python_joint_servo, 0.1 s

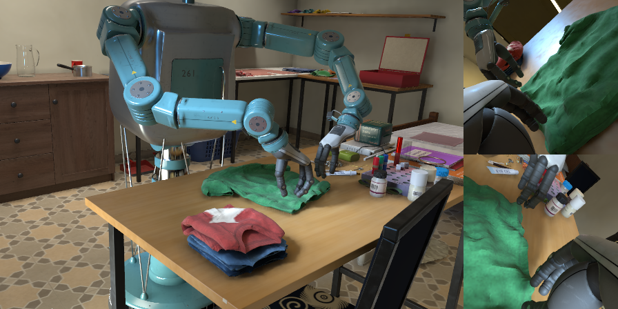R joints 62 15 -58 65 67 -59 -31, 580 -33 51, 0 0 -100, 42 91 0, 19, tips 15 30 124, 21 64 126, 4 64 125. L joints 94 37 -120 73 -33 38 97, 538 168 55, 1 -7 -100, -13 99 -8, 51, tips 15 -14 124, 21 -80 125, 4 -80 125. Torso joints 277. Base. Camera 1246 -840 440, -71 64 -28, 66 75 4
right.servo_j([1.078, 0.258, -1.008, 1.132, 1.178, -1.022, -0.538])
right.gripper.move(0.019)
right.move_thumb(0.015, 0.030, 0.124)
right.move_index(0.021, 0.064, 0.126)
right.move_middle(0.004, 0.064, 0.125)
left.servo_j([1.637, 0.643, -2.096, 1.276, -0.568, 0.668, 1.695])
left.gripper.move(0.051)
left.move_thumb(0.015, -0.014, 0.124)
left.move_index(0.021, -0.080, 0.125)
left.move_middle(0.004, -0.080, 0.125)
torso.move(0.277)
base.move(0.000, 0.000, 0.000)

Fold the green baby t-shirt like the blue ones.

right.servo_j([1.065, 0.241, -1.010, 1.092, 1.175, -0.996, -0.567])
right.move_thumb(0.015, 0.029, 0.124)
right.move_index(0.021, 0.064, 0.125)
left.servo_j([1.617, 0.633, -2.089, 1.254, -0.565, 0.668, 1.681])
left.gripper.move(0.052)
left.move_index(0.021, -0.079, 0.125)
